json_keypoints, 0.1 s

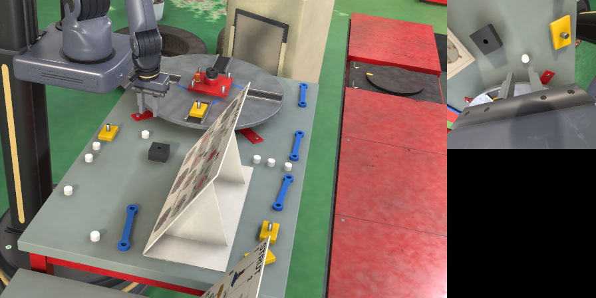R 297 -147 98, 3 13 -99, -99 11 -1, 30. Base. Camera 710 -1620 1011, -11 82 -56, 98 19 9
{"arm": {"points": [293.8, -163.6, 216.7, 322.0, -150.1, 98.1, 271.9, -144.7, 97.5]}, "base": [0.0, 0.0, 0.000]}

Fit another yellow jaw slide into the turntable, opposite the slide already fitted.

{"arm": {"points": [256.1, -205.0, 209.3, 286.4, -189.0, 91.5, 237.2, -178.4, 91.1]}}
